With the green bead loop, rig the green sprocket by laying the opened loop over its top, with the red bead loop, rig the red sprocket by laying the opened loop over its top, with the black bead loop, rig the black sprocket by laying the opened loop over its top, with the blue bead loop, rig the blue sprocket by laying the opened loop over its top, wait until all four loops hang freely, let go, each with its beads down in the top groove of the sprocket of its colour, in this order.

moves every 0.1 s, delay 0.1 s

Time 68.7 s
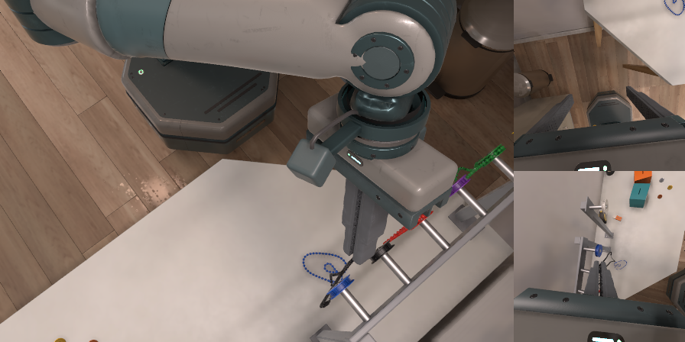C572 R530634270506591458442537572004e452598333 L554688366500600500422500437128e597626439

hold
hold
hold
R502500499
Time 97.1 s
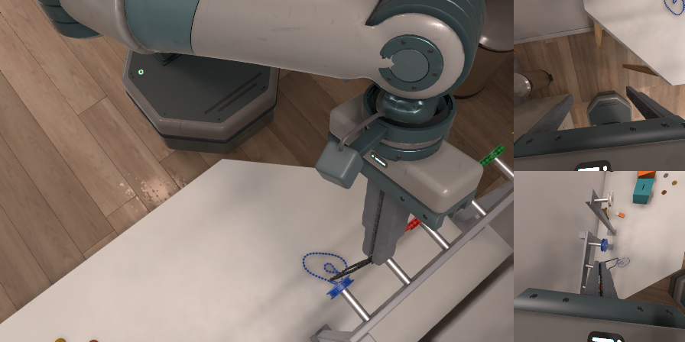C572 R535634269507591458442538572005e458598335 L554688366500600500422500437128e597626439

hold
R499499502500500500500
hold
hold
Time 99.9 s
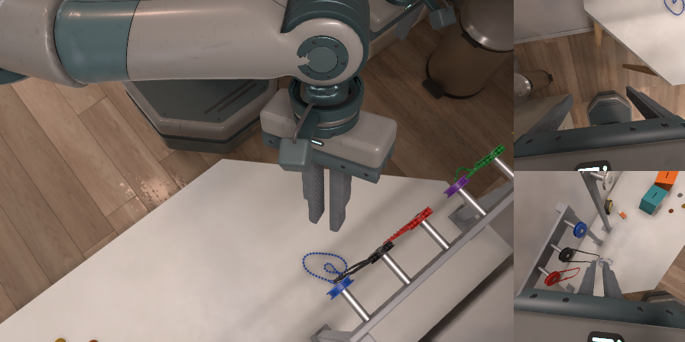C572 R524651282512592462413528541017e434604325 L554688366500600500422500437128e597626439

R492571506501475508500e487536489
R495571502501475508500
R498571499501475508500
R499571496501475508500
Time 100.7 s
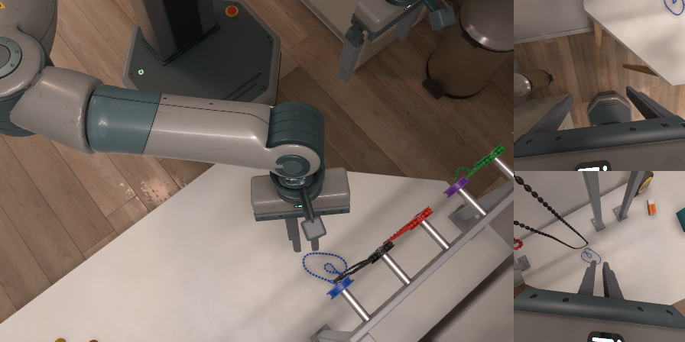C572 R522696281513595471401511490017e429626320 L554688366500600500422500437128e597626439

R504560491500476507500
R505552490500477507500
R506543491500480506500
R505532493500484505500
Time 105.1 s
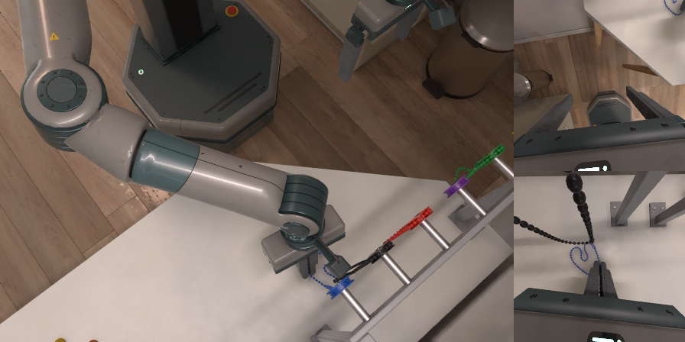C572 R525727275512597477412500453004e439644321 L554688366500600500422500437128e597626439

hold
hold
hold
hold
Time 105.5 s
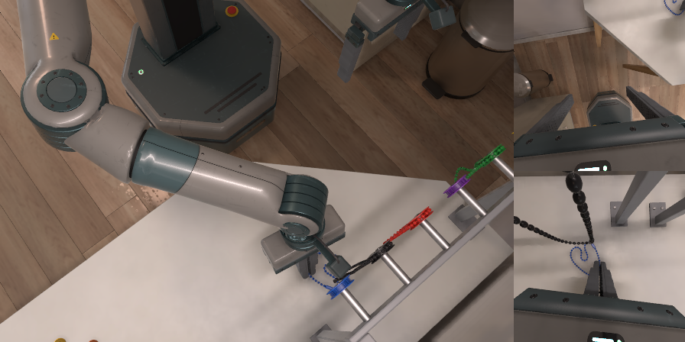C572 R525727275512597477412500453004e438644321 L554688366500600500422500437128e597626439

hold
R500495502499501500500
R500490504499503499500
R501481508499506498500
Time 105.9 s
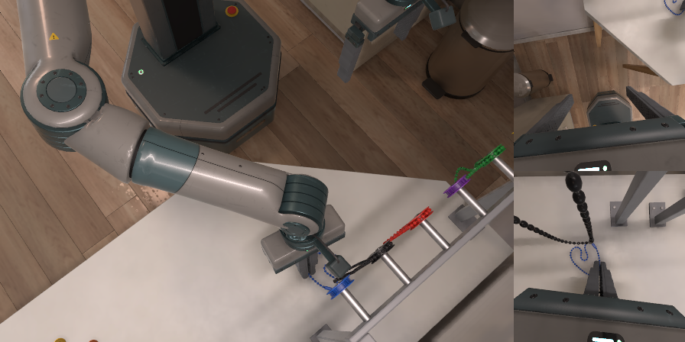C572 R525726275512597477411500454004e438644321 L554688366500600500422500437128e597626439

R502473511500509497500
R502462514500513496500
R502452516500517495500
R502443518500520494500
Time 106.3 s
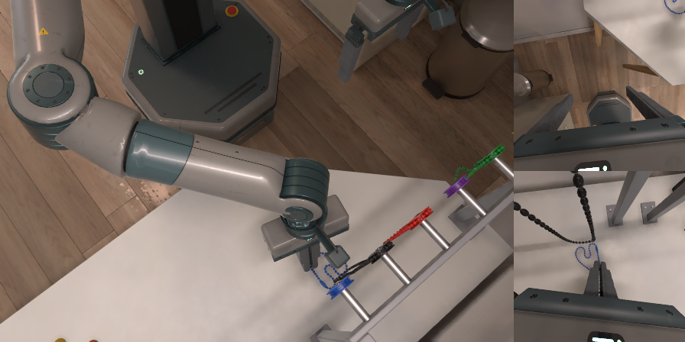C572 R525718278513596475407503463004e436640321 L554688366500600500422500437128e597626439

R502435517500522493500
R500430514500524492500
R497427510500525492500
R494426504500525492500
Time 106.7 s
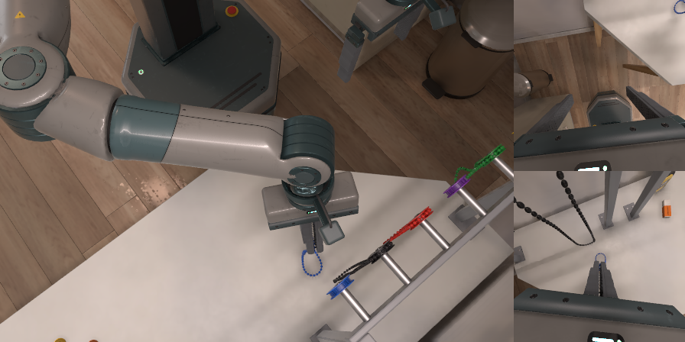C572 R526699282514595472401510486004e433631320 L554688366500600500422500437128e597626439

R491426499500525493500
R487426494499525493500
R483426490499525493500
R479426486499525492500
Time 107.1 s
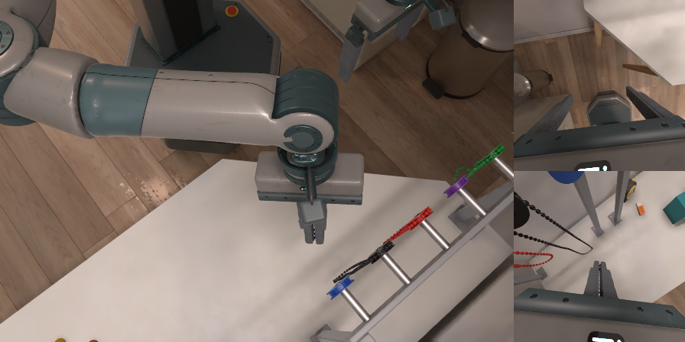C572 R523676282513594468403519513004e431621321 L554688366500600500422500437128e597626439

R477427484500525492500e493466507
R477429483500525492500
R478432481499525493500
R484439479499525493500
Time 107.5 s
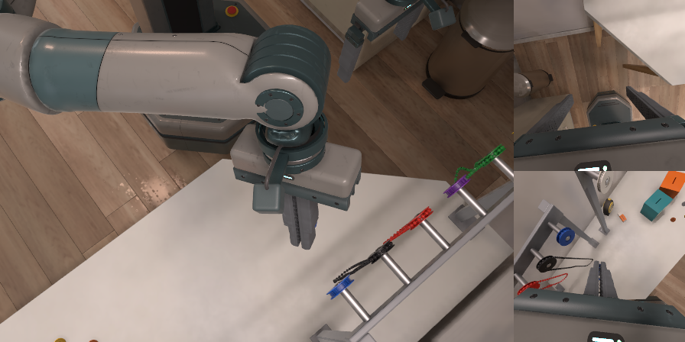C572 R516654276512592464412527538004e427610323 L554688366500600500422500437128e597626439

R491447476499525493500
R498458475499524493500
R504468474499522493500
R509479476499518494500
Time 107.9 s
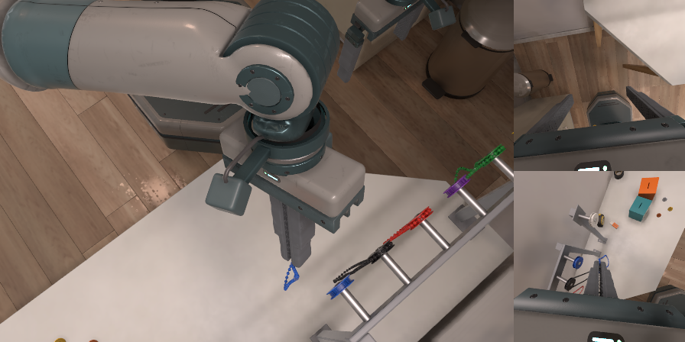C572 R513638269509592461427533560004e431602326 L554688366500600500422500437128e597626439

R512487478499515495500
R511493483498511497500
R509497487498508498500
hold
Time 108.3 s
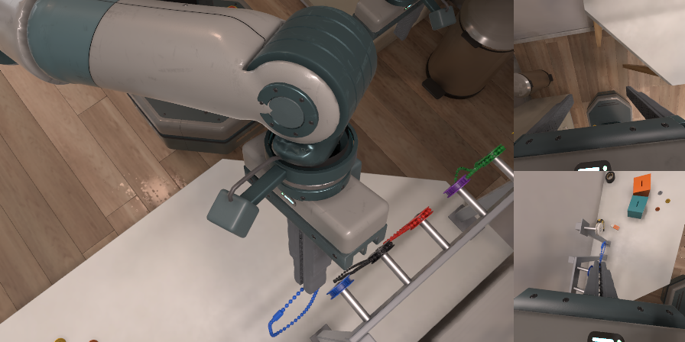C572 R517634261507591459439536571004e440599328 L554688366500600500422500437128e597626439

hold
hold
hold
hold
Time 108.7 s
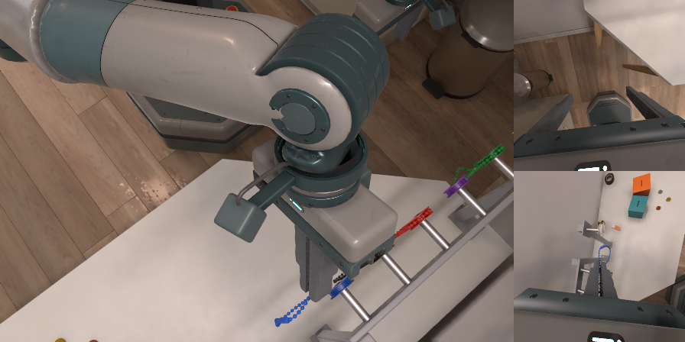C572 R518634260507591458442538572004e443599329 L554688366500600500422500437128e597626439

hold
hold
R501498501
hold
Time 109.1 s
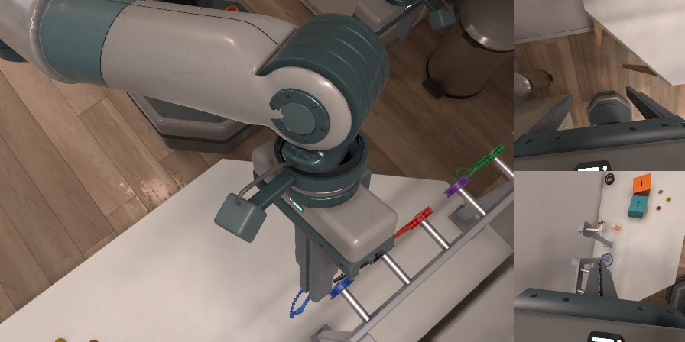C572 R518634260507591458442538572004e443599329 L554688366500600500422500437128e597626439

hold
R500499502
hold
hold
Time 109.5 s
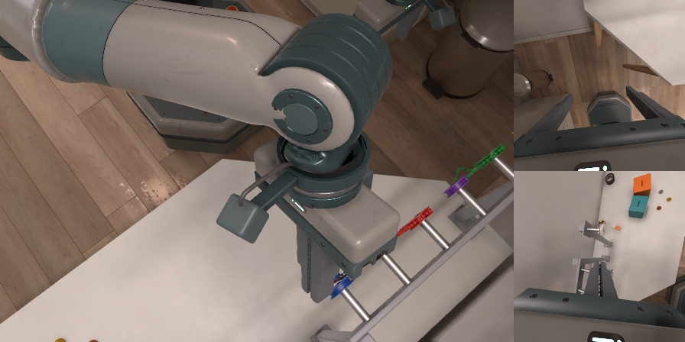C572 R518634260507591458441538572004e443599329 L554688366500600500422500437128e597626439

hold
hold
hold
hold
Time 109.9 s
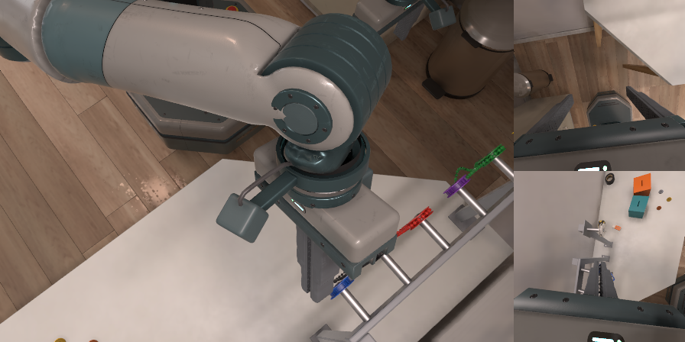C572 R518634260507590458441538572004e443599329 L554688366500600500422500437128e597626439

hold
hold
hold
hold
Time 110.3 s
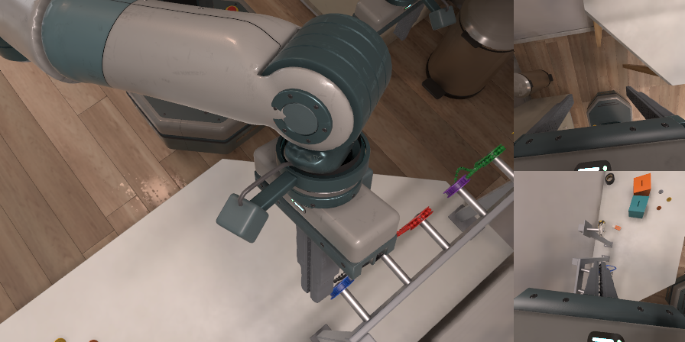C572 R518634260507591458441538572004e443599329 L554688366500600500422500437128e597626439

hold
hold
hold
hold
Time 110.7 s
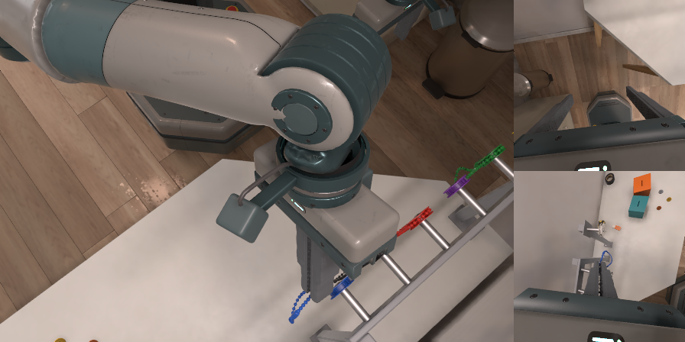C572 R518634260507591458441538572004e443599329 L554688366500600500422500437128e597626439

hold
hold
hold
hold
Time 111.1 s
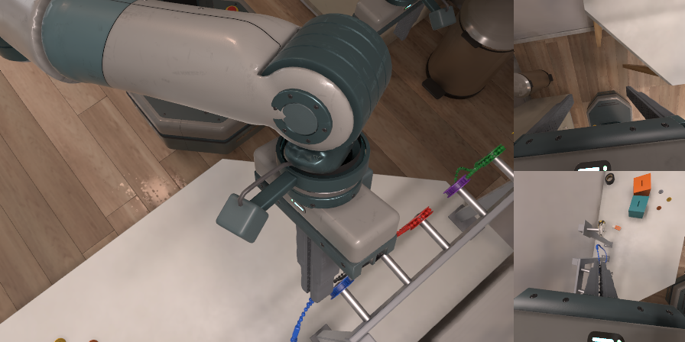C572 R518634260507591458441538572004e443599329 L554688366500600500422500437128e597626439

hold
hold
hold
hold
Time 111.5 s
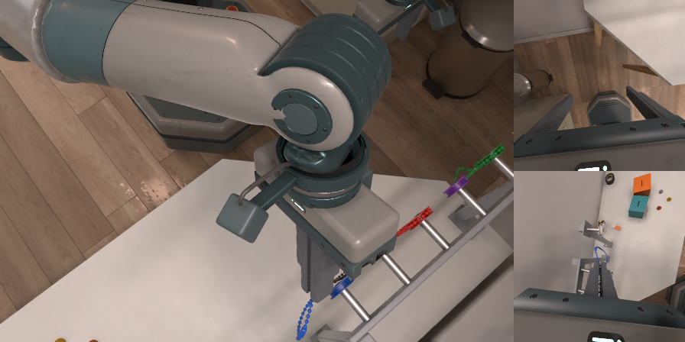C572 R518634260507591458441538572004e443599329 L554688366500600500422500437128e597626439

hold
hold
hold
hold
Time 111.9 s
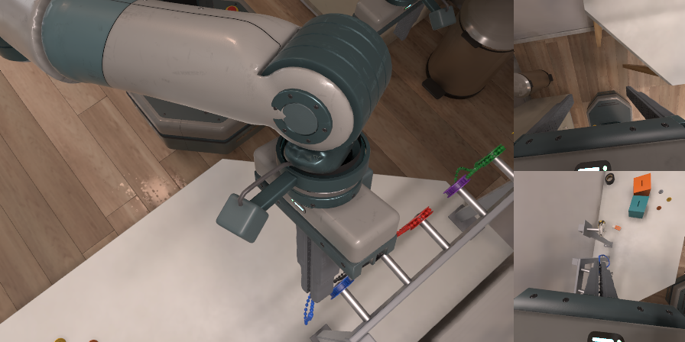C572 R518634260507591458441538572004e443599329 L554688366500600500422500437128e597626439

hold
hold
hold
hold
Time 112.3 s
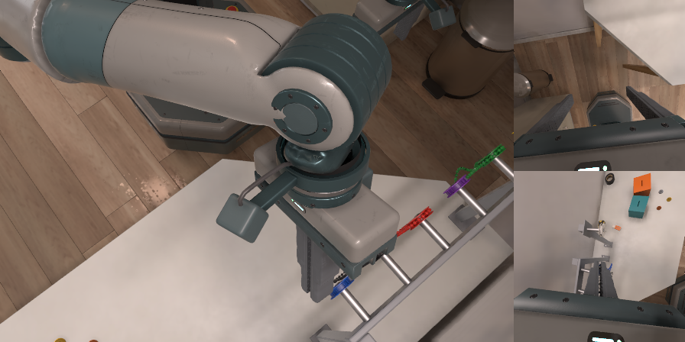C572 R518634260507591458441538572004e443599329 L554688366500600500422500437128e597626439

hold
hold
hold
hold
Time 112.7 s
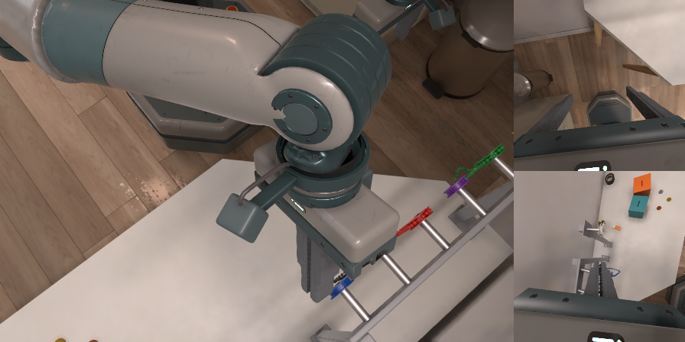C572 R518634260507591458441538572004e443599329 L554688366500600500422500437128e597626439

hold
hold
hold
hold
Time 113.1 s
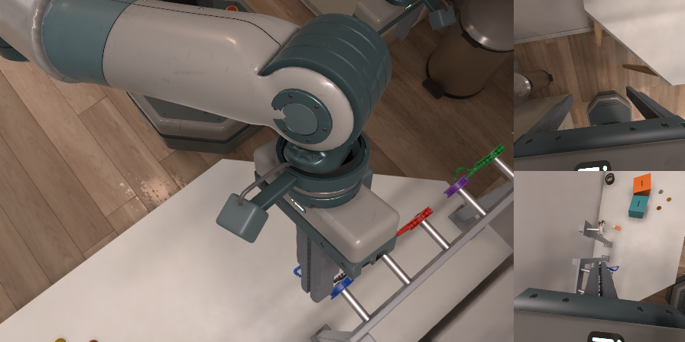C572 R518634260507591458441538572004e443599329 L554688366500600500422500437128e597626439

hold
hold
hold
hold
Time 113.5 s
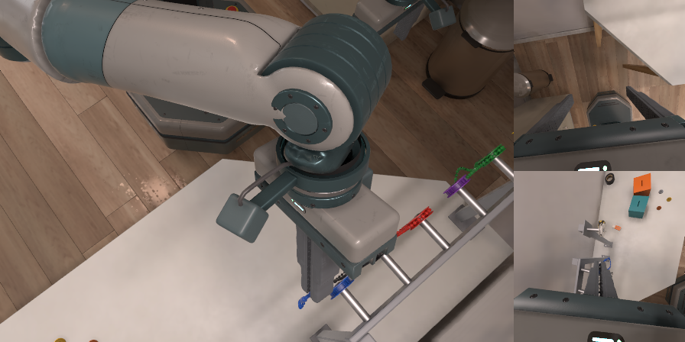C572 R518634260507591458441538572004e443599329 L554688366500600500422500437128e597626439

hold
hold
hold
hold
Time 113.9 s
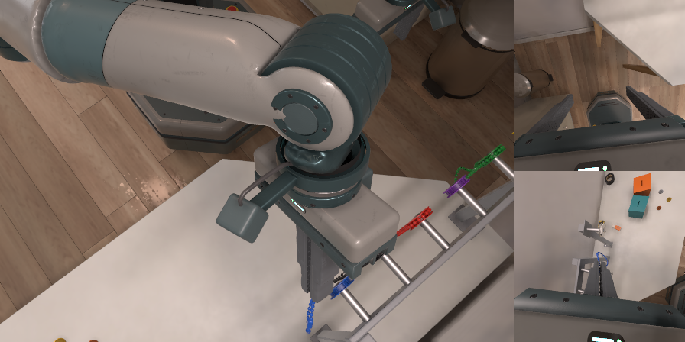C572 R518634260507591458441538572004e443599329 L554688366500600500422500437128e597626439

hold
hold
hold
hold
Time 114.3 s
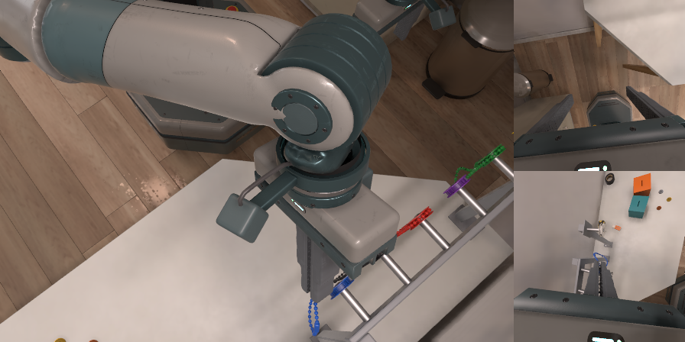C572 R518634260507591458441538572004e443599329 L554688366500600500422500437128e597626439

hold
hold
hold
hold
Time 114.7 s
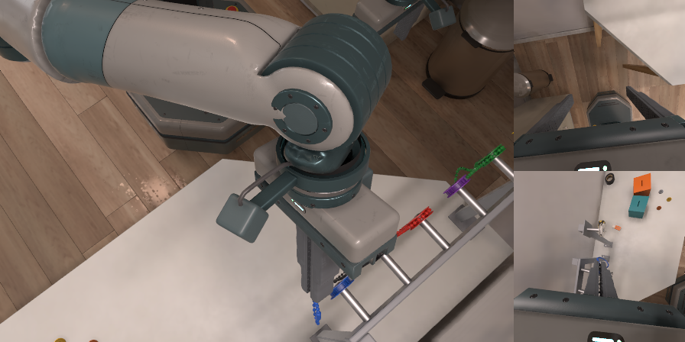C572 R518634260507591458441538572004e443599329 L554688366500600500422500437128e597626439

hold
hold
hold
hold
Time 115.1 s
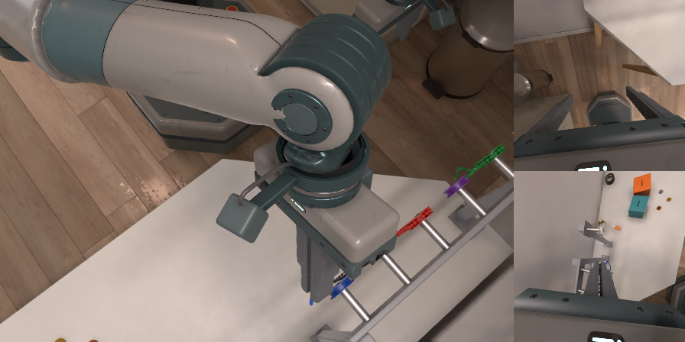C572 R518634260507591458441538572004e443599329 L554688366500600500422500437128e597626439

hold
hold
hold
hold
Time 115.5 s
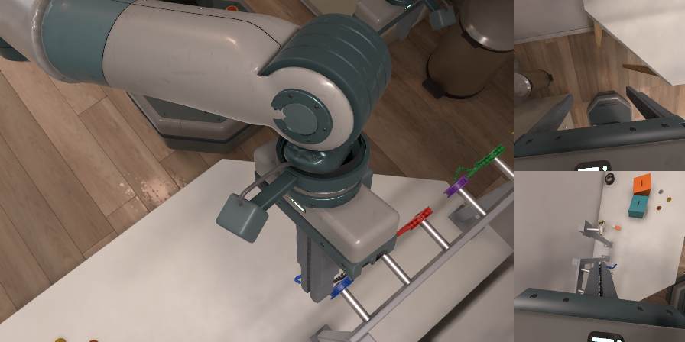C572 R518634260507591458441538572004e443599329 L554688366500600500422500437128e597626439

hold
hold
hold
hold
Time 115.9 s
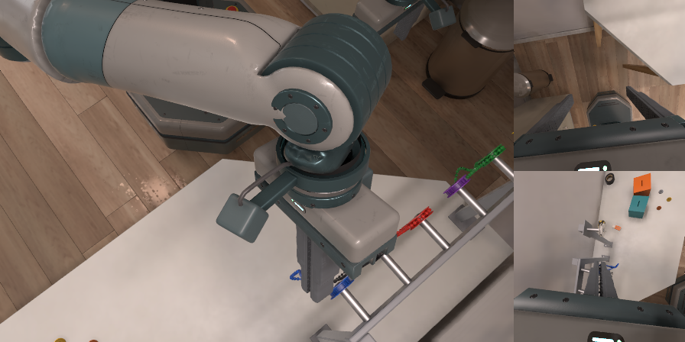C572 R518634260507591458441538572004e443599329 L554688366500600500422500437128e597626439

hold
hold
hold
hold
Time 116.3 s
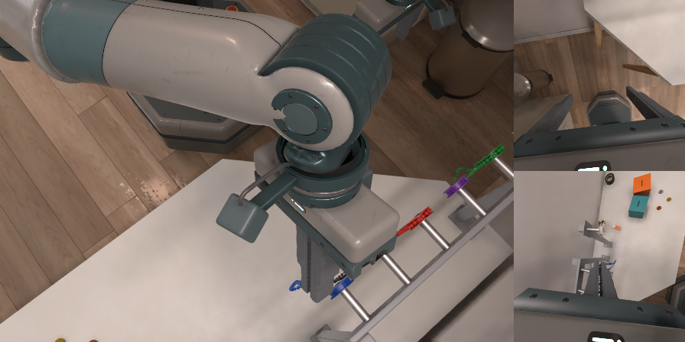C572 R518634260507591458441538572004e443599329 L554688366500600500422500437128e597626439

hold
hold
hold
hold
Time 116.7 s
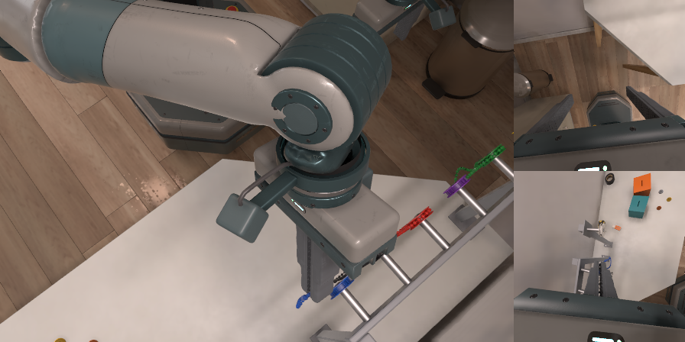C572 R518634260507591458441538572004e443599329 L554688366500600500422500437128e597626439

hold
hold
hold
hold
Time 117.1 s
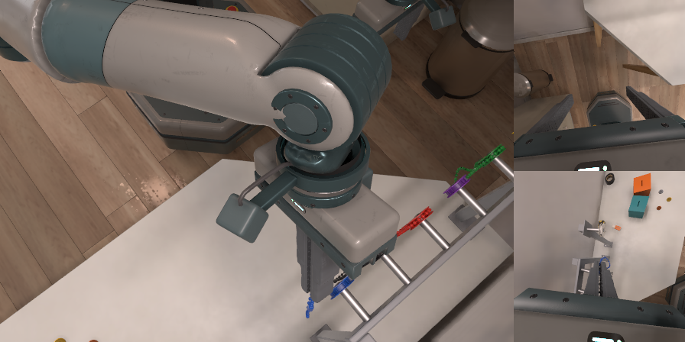C572 R518634260507591458441538572004e443599329 L554688366500600500422500437128e597626439

hold
hold
hold
hold
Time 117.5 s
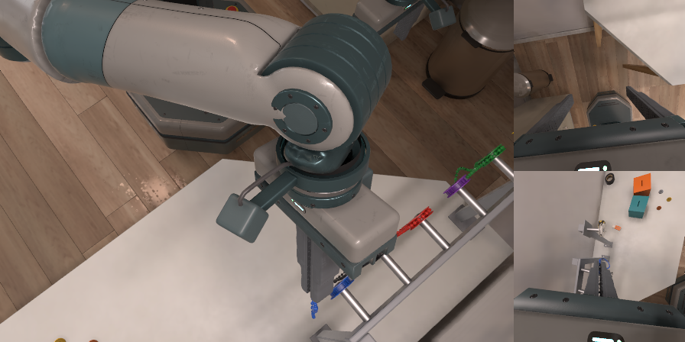C572 R518634260507591458441538572004e443599329 L554688366500600500422500437128e597626439

hold
hold
hold
hold
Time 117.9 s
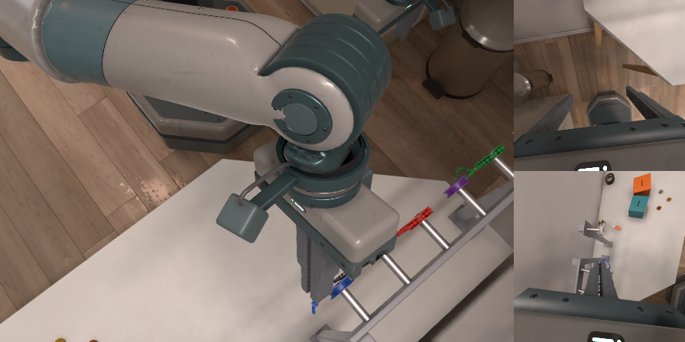C572 R518634260507591458441538572004e443599329 L554688366500600500422500437128e597626439

hold
hold
hold
hold
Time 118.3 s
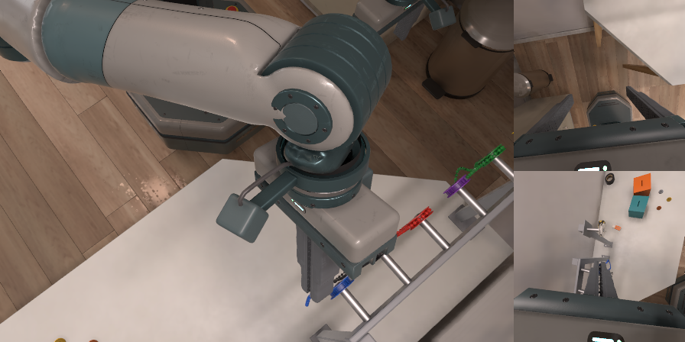C572 R518634260507591458441538572004e443599329 L554688366500600500422500437128e597626439

hold
hold
hold
hold
